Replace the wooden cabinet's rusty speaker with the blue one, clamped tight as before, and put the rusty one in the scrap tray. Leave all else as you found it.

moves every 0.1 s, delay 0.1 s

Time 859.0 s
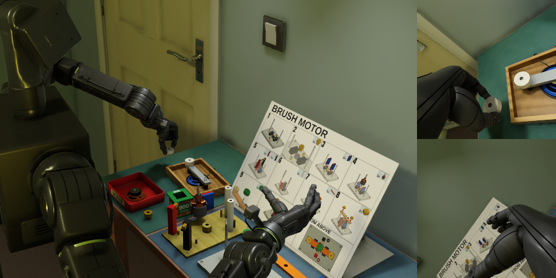C527 R540659505498484599600499502081t513490603i518589604m503590605r489590602l476588586e471682406 L470701630500600500445500416011t513477604i514445605m505463553r491464547l482465543e387635630

L525498474500476501500e569468494
L524498476501475501500e573455487
L523497478501475501500e573454479
L523497478501475500500e569459473
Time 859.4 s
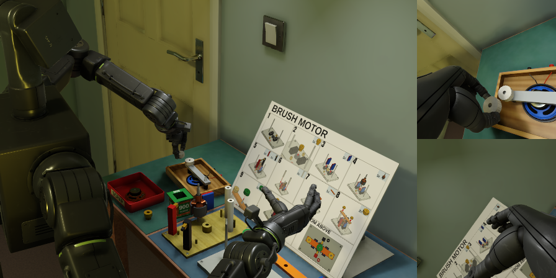C527 R540659505498484599600499502081t513490603i518589604m503590605r489590602l476588586e471682406 L479700621500600499469499405011t513477604i514445605m505463553r491464547l482465543e407628629

L524498477501475500500e565466469
L525499475501475500500e562474465
L526499474501476500500e559480461
L527502472501477499500e555489460
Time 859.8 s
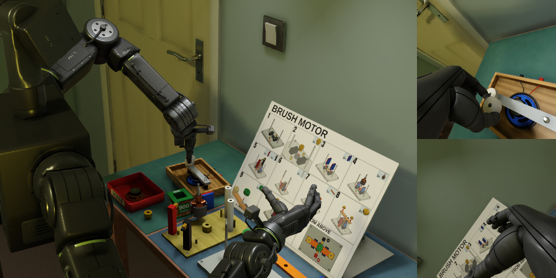C527 R540659505498484599600499501081t513490603i518589604m503590605r489590602l476588586e471682406 L486700614499600500497500400011t513477604i514445605m505463553r491464547l482465543e428616620

L526506473500479499500e549496461
L521510478500482500500e540500466
L514513485500487500500e530502472
L507510492e518501482
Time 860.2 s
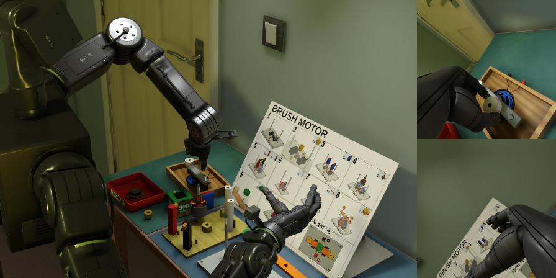C527 R540659505498484599600499502081t513490603i518589604m503590605r489590602l476588586e471682406 L495701606500600501521501402011t513477604i514445605m505463553r491464547l482465543e445613608

hold
hold
hold
hold
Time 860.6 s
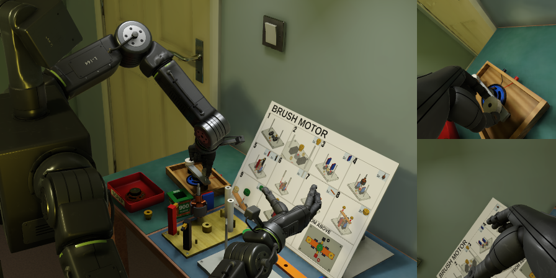C527 R540659505498484599600499502081t513490603i518589604m503590605r489590602l476588586e471682406 L497704604500600501527501404011t513477604i514445605m505463553r491464547l482465543e449613603

Lt504481494r500499500
L498500500
L497501499
L497502499
